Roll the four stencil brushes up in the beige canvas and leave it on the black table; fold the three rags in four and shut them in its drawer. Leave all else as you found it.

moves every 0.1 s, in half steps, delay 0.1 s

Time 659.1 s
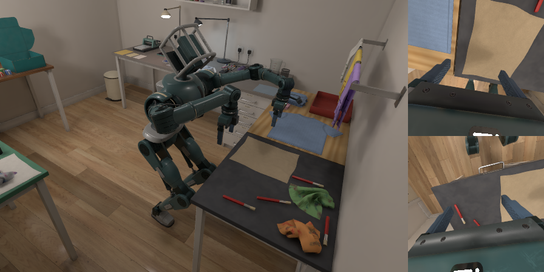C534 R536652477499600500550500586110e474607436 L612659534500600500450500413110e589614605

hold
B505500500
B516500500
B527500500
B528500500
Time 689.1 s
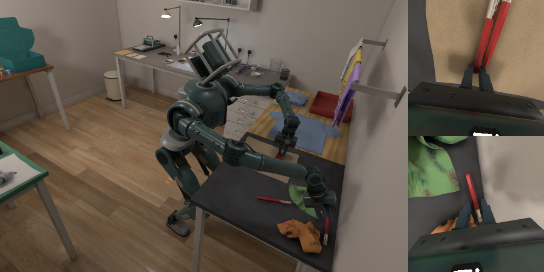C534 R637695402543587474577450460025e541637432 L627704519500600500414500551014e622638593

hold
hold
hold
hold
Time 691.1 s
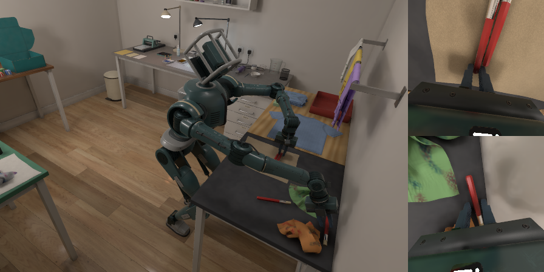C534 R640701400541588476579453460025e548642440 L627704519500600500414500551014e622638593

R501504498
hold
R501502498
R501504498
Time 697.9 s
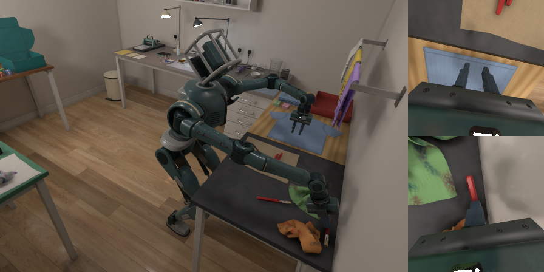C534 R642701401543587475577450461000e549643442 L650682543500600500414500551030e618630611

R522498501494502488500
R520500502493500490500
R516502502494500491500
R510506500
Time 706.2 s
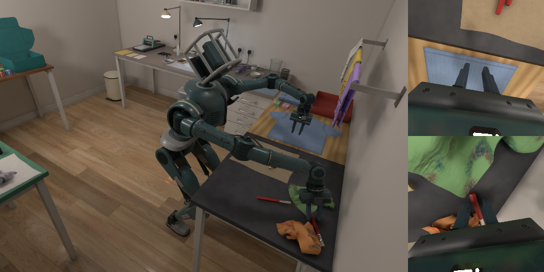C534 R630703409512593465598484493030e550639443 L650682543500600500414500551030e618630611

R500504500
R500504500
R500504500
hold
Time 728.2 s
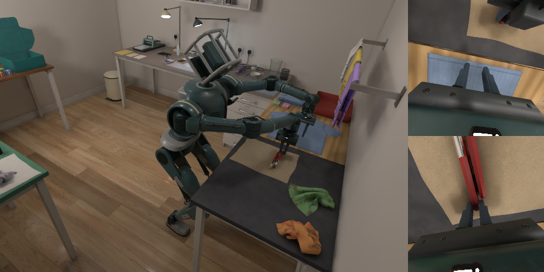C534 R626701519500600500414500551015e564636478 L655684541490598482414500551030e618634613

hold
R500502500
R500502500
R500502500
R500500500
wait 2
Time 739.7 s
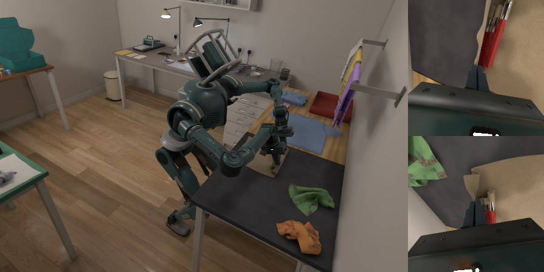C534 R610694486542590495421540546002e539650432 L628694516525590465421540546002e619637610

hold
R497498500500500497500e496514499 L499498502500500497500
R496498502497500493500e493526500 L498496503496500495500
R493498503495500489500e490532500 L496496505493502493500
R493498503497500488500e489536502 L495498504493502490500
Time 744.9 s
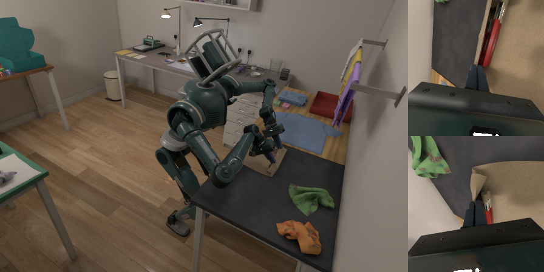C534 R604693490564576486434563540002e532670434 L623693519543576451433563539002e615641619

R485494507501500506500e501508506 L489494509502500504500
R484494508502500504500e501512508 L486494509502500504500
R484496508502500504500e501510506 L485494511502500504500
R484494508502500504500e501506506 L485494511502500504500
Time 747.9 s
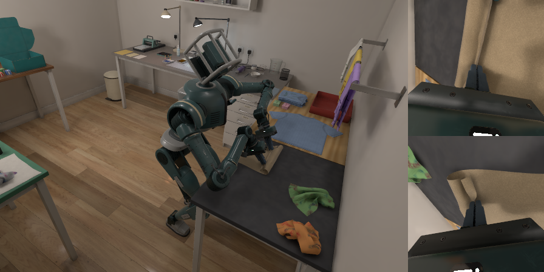C534 R595701495559580490430558541002e528680438 L614701524538580453429557541002e614645621

hold
hold
hold
R501500498500500500510
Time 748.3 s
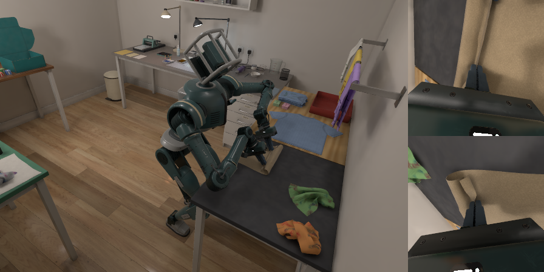C534 R595702495559580489430558541002e528680438 L614701524538580453429557541002e614645621

R500498500500500500509
R498496503
R496496505
R492490504
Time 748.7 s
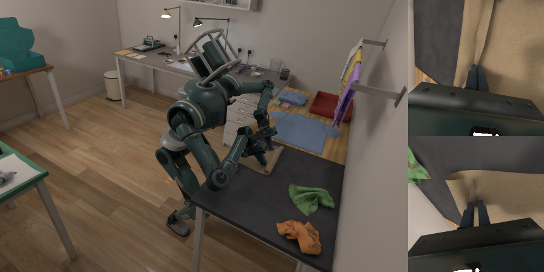C534 R595701495559580489429558541011e528680438 L614701524538580454429557541002e614645621

R485484504500500500503e501506506
R479478505e503506507
R479474505e504502505
R488480503e504500505
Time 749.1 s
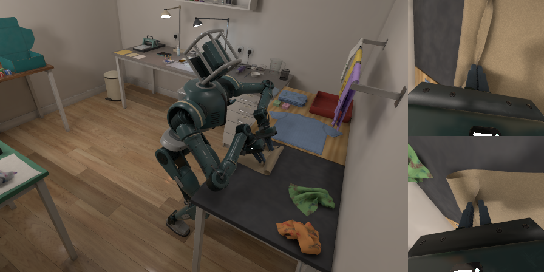C534 R591697496559580489430558541014e529681439 L614701524538580454429557541002e614645621

hold
hold
hold
hold
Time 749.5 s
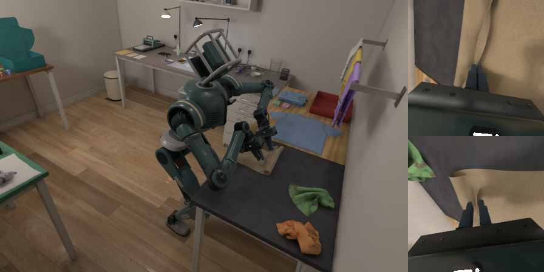C534 R591696496559580489430558541014e529681439 L614701524538580454429557541002e614645621

hold
hold
R508496503504500508540
R516492504508500516540
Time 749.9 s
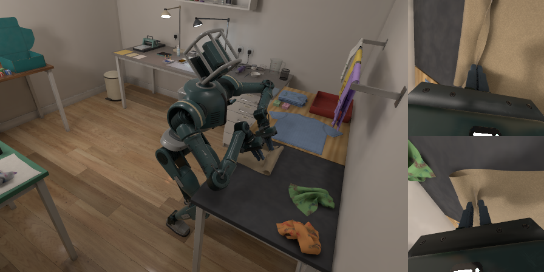C534 R591696496558581490429557542014e530681440 L614701524538580454429557541002e614645621

R524488505514500522540
R525486503516500526535
R523490502517500527500
R522494501518500530500
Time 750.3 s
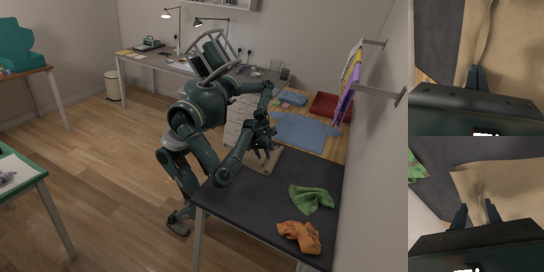C534 R596693497543590498421539547049e536679443 L614701524538580454429557541002e614645621

R518496498518500530500
R517498500517500527500
R516500499517500527500
R514500498516500529500e521476505
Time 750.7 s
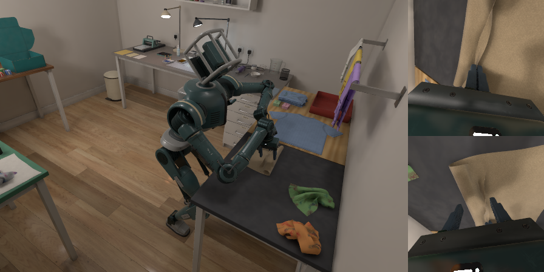C534 R600693497522597511415514550062e540676447 L614701524538580454429557541002e614645621

R512500497516500529500e520466497
R512500497517500527500e518466496
R511502498517500524500e517468497
R507502497514500522500e515470496
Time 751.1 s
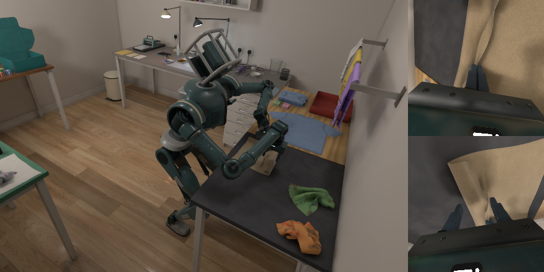C534 R603693496499597525415486550062e545669447 L614701524538580454429557541002e614645621

R504500498512500518500
R504500498508500513500e507484500
hold
hold
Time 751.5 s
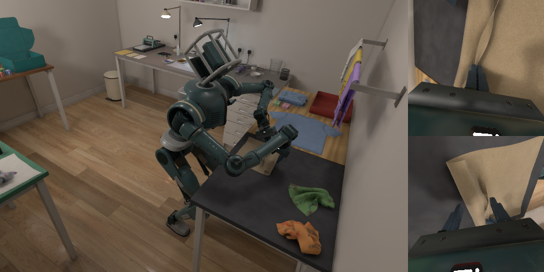C534 R604693496489595531417474549062e547665446 L614701524538580454429557541002e614645621

R500500500500500500500
hold
L500500500500500500510
L500498500500500500508
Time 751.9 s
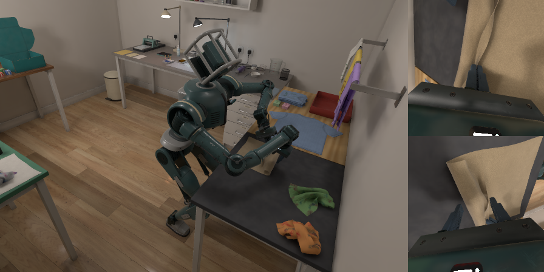C534 R604693496489595531417474549062e547665447 L614701524538580454429557541008e614645621

L497496500500500500503
L497496500
L496496502
L493492507
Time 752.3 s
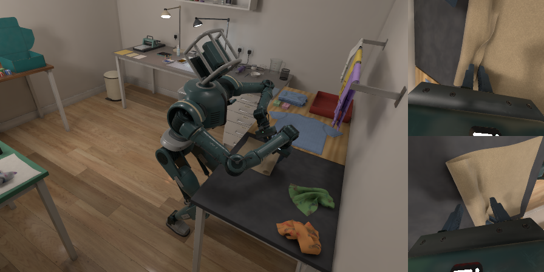C534 R604693496489595531417474549062e547665447 L613701525538580454429557541011e614644621

L489486512500500500503
L487476515
L486472517
L492482511
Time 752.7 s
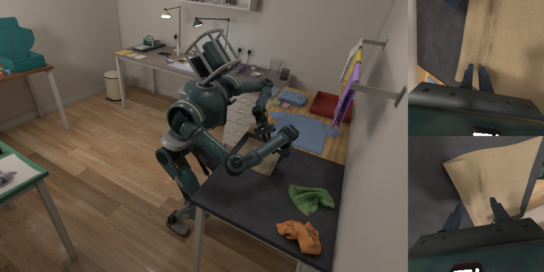C534 R604693496489595531416474549062e547665447 L610695528538580454429557541014e613642624

L498494503
hold
hold
R504502498500502500497 L502496494505500506540
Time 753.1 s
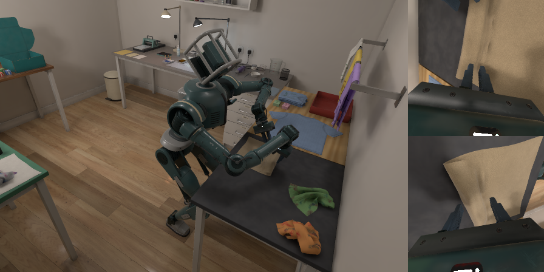C534 R604693496489595531417474549062e547665447 L610695528537581454429557542014e613642624

R508502496500502497500e500488493 L505494486509500514540
R509504494498500496500e501482488 L508490479514500522540
R509504494496500495500e500484490 L510488475517500527533e519472460
R507508497498500496500 L510490475519500528500
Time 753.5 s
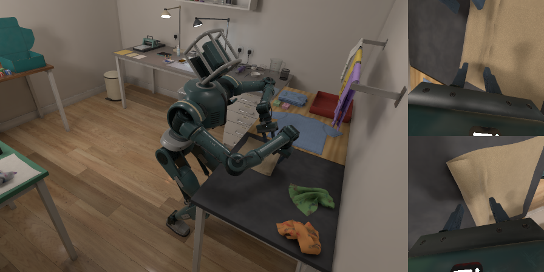C534 R605694495491595529416477550059e547662445 L612693524525589462422542546045e616638617

R504510498498500496500 L511496478516500529500
R500512500 L512500479516500529500
R500512500 L514500481516500529500
R500512500 L514500481516500529500
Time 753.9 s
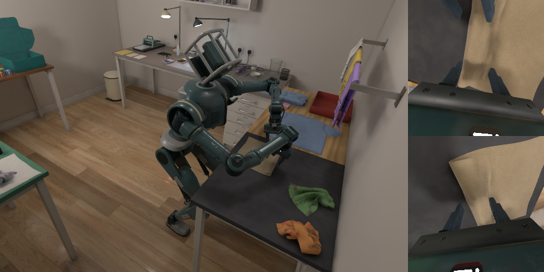C534 R606696495493596528416479550059e546663445 L615692519504596474415517550060e619636608

R499512502 L516502482519500528500
R497512500 L514504483519500528500
R497512500 L512504487516500529500
R497512500 L507508490514500525500
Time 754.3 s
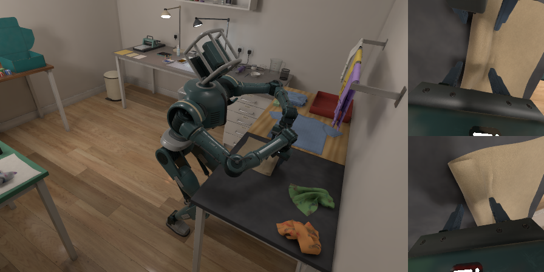C534 R605699495493596528416479550059e545664445 L618693515480597488414489550060e622637598

R498510503 L504514495514500522500
R496510502 L500524500508500513500e502508484
R496508502 L496532502502500504500e501506496
R497506500 L495530504
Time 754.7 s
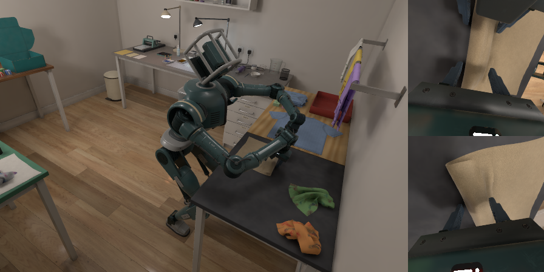C534 R605701495493596528416479550059e545666444 L618699515472596493416479549060e622639593

R500504500 L496522502
R500502500 L499510502
L499504502
hold
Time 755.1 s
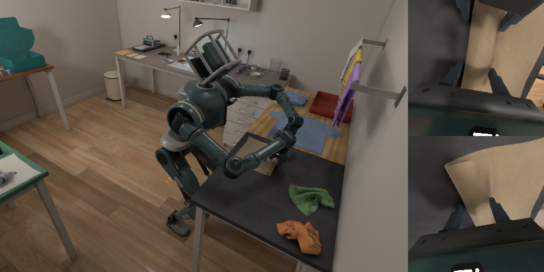C534 R605702495493596528416479550059e545667444 L617701515472596492416479550060e622640593

hold
R499502502496500495500 L501502498498500496497
R499504502494500488495 L501504498494500491494
R499506502494500488500 L500506500493500490500
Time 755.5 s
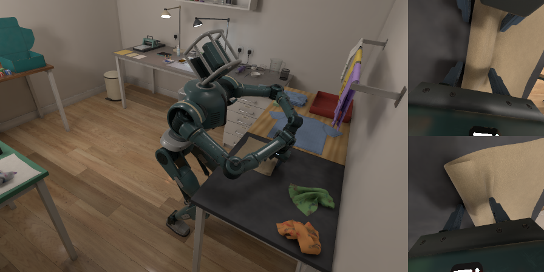C534 R604702495498597526415485550054e544667443 L617702515476597490415485550054e622640594

R500506500493500490494 L502506501493500490494
R502506501494500491500 L502506501494500491500
R500504500
L500502500500500497500
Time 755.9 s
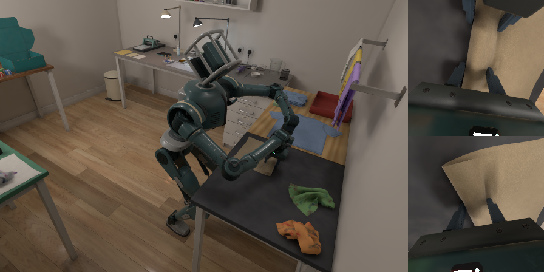C534 R604703496503597523414491551048e543668442 L617702516481597487414490550048e622640597

R501500498498500499500
hold
R500500500500500500494 L500500500500500500494
hold
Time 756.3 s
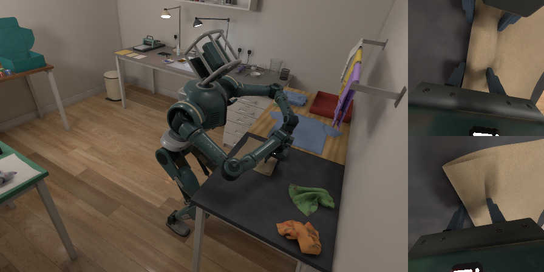C534 R604703496503597522414491551047e543668442 L617703516482597487414491550048e622640597

hold
R501502498
R501502498500500500493 L498502499500500500492
hold
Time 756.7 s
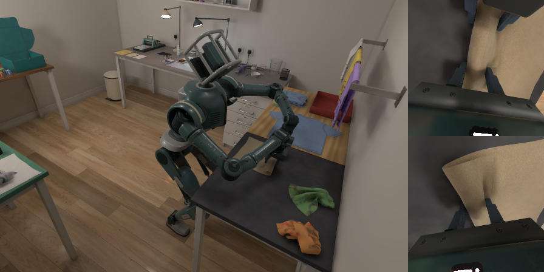C534 R604703496503597522414491550041e543668442 L617702515482597486414491550041e622640597

L500504500
R500502500500500500490 L500504500500502500490
hold
L500504500500500500500
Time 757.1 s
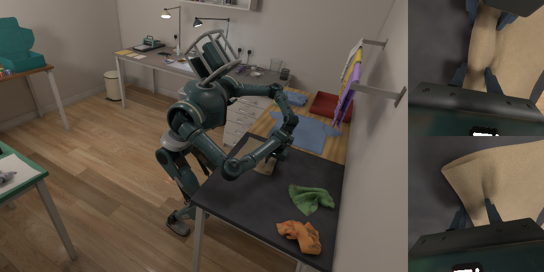C534 R604703496503597523414491550040e542668442 L617702515482597487414491550040e622640597

hold
hold
hold
hold
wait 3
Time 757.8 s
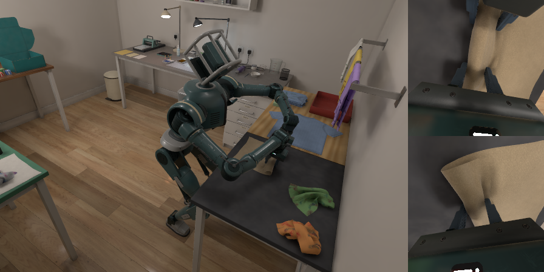C534 R604703496503597523414491550040e542668442 L617702515482597487414491550040e622640597

hold
hold
hold
hold
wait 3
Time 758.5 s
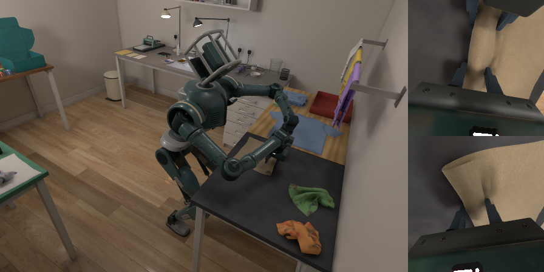C534 R604703496503597523414491550040e542668442 L618702515482597486414491550040e622640597

hold
hold
hold
hold
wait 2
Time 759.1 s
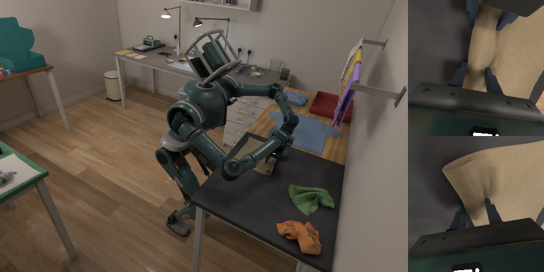C534 R604703495503597523414491550040e542668442 L618702515482597486414491550040e622640597

hold
hold
hold
hold
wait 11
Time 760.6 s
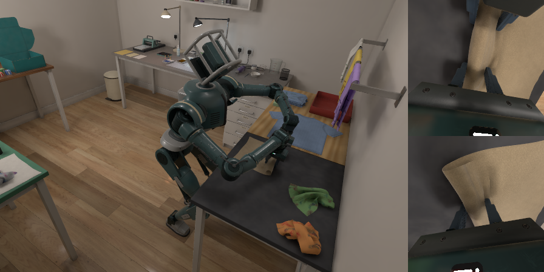C534 R604703495503597523414491550040e542668442 L618702515482597486414491550040e622640597

hold
hold
hold
hold
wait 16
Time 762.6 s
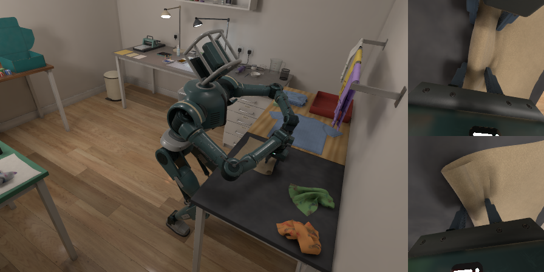C534 R604703495503597523414491550040e542668442 L618702515482597486414492550040e622640597

hold
hold
hold
hold
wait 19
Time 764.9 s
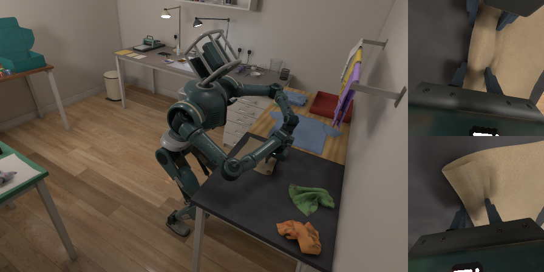C534 R604703495503597523414491550040e542668442 L618702515482597486414492550040e622640597

hold
hold
hold
hold
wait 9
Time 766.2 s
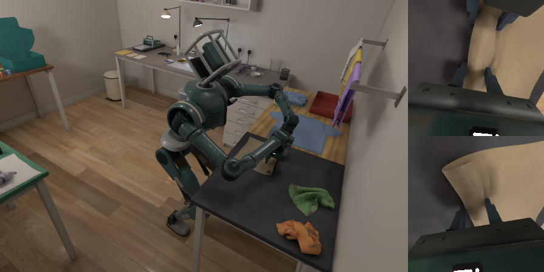C534 R604703495503597523414491550040e542668442 L618702515482597486414492550040e622640597

hold
hold
hold
hold
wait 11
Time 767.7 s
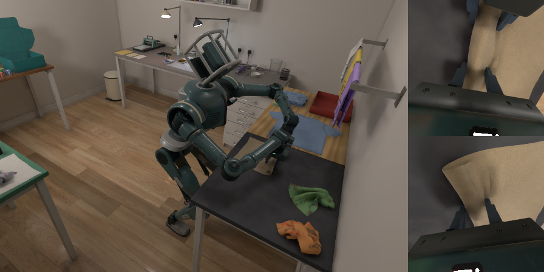C534 R605703495503597523414491550040e542668442 L618702515483597486414492550040e622640597

hold
hold
hold
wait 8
R499502502
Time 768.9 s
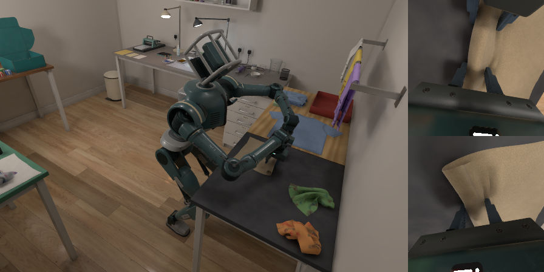C534 R604703495503597523414491550040e543668442 L618702515483597486414492550040e622640597

hold
hold
hold
hold
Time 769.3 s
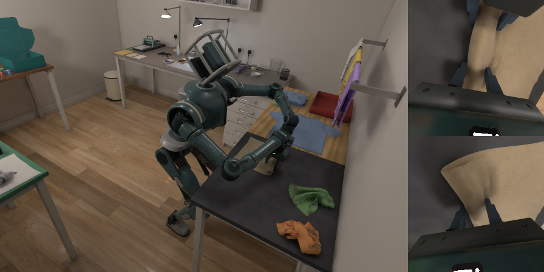C534 R605703495503597523414491550040e543668442 L618702515482597486414492550040e622640597

hold
hold
hold
hold
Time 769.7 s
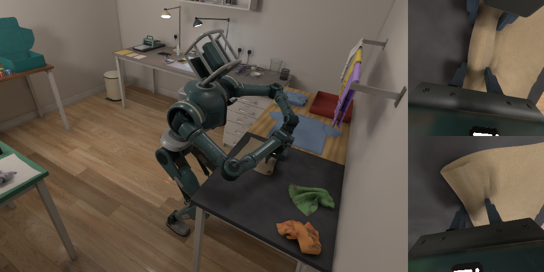C534 R604703495503597523414491550040e543668442 L618702515482597486414492550040e622640597

hold
L496504502
hold
hold
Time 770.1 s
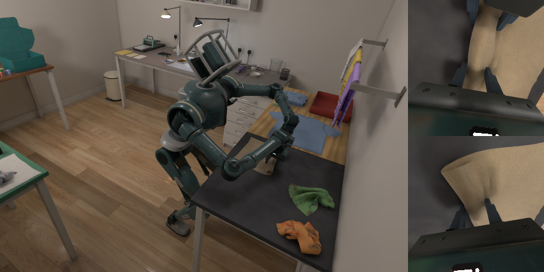C534 R605703495503597523414491550040e543668442 L618702515483597486414492550040e622640597

hold
hold
hold
R500496500496500495500 L495498504498500496500
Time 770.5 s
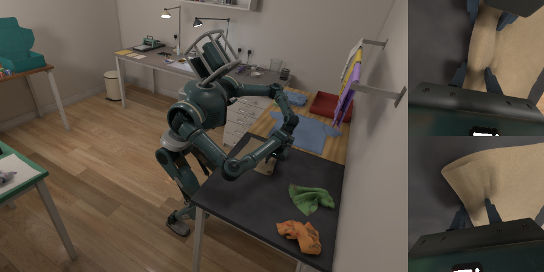C534 R605703495504597522414492550040e543668442 L618702515483598486414492550040e622640597

R503488500491500489500 L495492504493502490500
R504484498488502482500 L497488500489502485500
R507482497488502479500 L500484500490502480500
R508484496488500476500 L501486498488502479500
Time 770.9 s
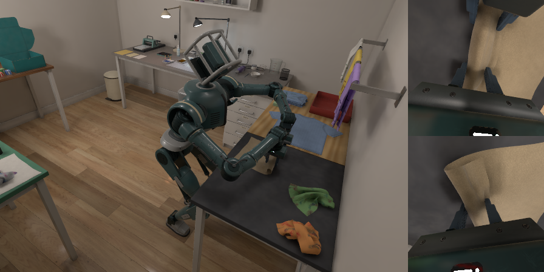C534 R605701495514598515414505550040e542666440 L618700515494598479414506550040e621639601

R506484495486500475500 L501486498486502478500
R506486495485502477500 L501488498486502478500
R508488496486502478500 L501488498488502479500
R508490496488500476500 L502490497488500479500
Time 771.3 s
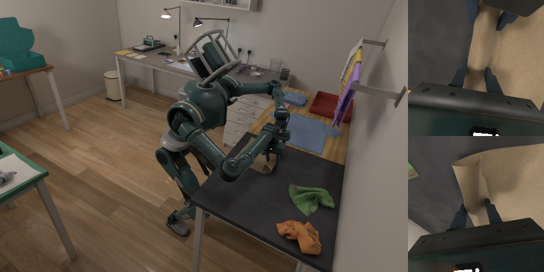C534 R606698494531595506416524549040e540665438 L620697514511595470416525549040e620638605

R509490494486500475500 L502492497486500478500
R508492496486502475500 L504494498486502478500e497498515
R508492496486502475500 L505494496486502478500
R509494494486502475500 L505496496486502478500
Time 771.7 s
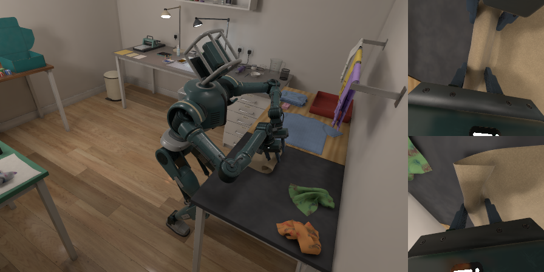C534 R608696493549587495423546545040e539665437 L621695513529587459423546545040e619638609

R508496496486500478500e492518501 L504498498488500479500
R506496495486500478500e491528509 L502498497488500479500
R505498496486502475500e488530506 L502498497486502478500
R505500496486502478500e489526505 L501498498487502481500
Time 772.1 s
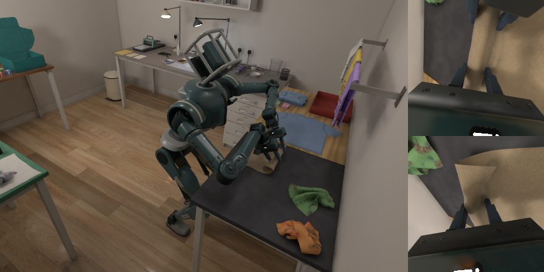C534 R609695493561578488431560540040e537670437 L622695513541578452431560540040e618641611

R505500496488500482500 L501498498488500482500
R504500498492500484490e492518504 L500500497491500486500
R500500500494500488479 L501498498493500490490
R500500500 L502500501496500495479
